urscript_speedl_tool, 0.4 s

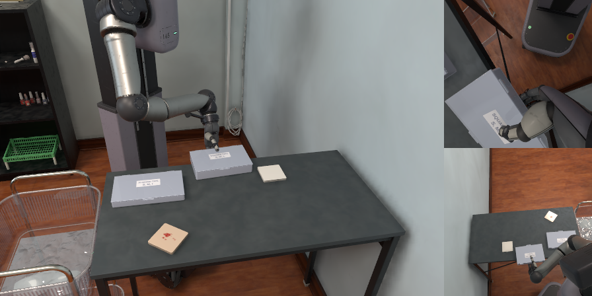R -15 656 977, 33 27 -90, -9 96 25, 46, tips 13 9 105, 18 68 105, 4 68 105, -11 68 102. Camera 676, 0 54 84, 100 -1 0

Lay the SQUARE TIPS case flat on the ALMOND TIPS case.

speedl(in_tool([0.000, 0.000, 0.000, 0.00, 0.00, 0.00]), a=5)
rq_move(148)
set_thumb([0.000, 0.012, 0.000])
set_index([0.000, -0.016, 0.000])
set_middle([0.000, -0.017, 0.000])
set_ring([0.000, -0.017, 0.000])
